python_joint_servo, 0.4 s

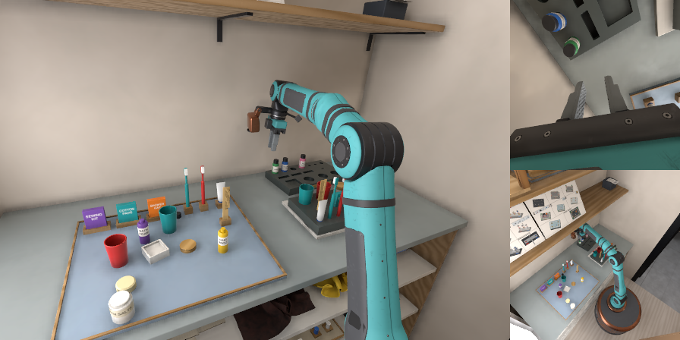R joints 11 19 72 6 89 -91, 837 -133 175, 2 11 -99, -98 19 0, 31. Camera -88 405 557, 81 -41 -42, -43 -90 5
arm.servo_j([0.200, 0.328, 1.263, 0.108, 1.549, -1.580])
arm.gripper.move(0.031)

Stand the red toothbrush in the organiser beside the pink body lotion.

arm.servo_j([0.048, 0.235, 1.352, 0.070, 1.550, -1.496])
